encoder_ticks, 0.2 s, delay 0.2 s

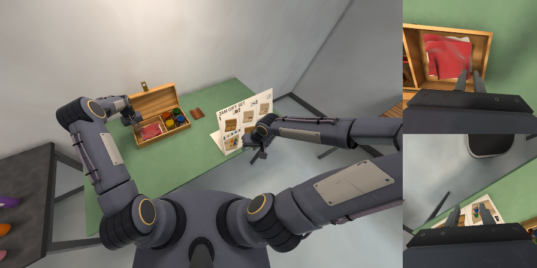R joints 41 19 45 126 -51 45 39, 372 -240 192, 12 0 -99, -1 100 0, 45. L joints 20 55 -3 62 -19 57 16, 577 412 89, 0 0 -100, -48 88 0, 16. Torso joints 586. Base. Head 0 55. Camera 45 0 789, 57 0 -82, 0 -100 0
2513,2268,2555,3484,1465,2559,2488,45,2276,2677,2009,2753,1832,2692,2235,16,586,0,0,2048,2047,2675

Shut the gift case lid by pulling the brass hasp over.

2514,2268,2555,3484,1465,2558,2488,45,2235,2617,1990,2811,1811,2629,2273,46,586,0,0,2048,2047,2674
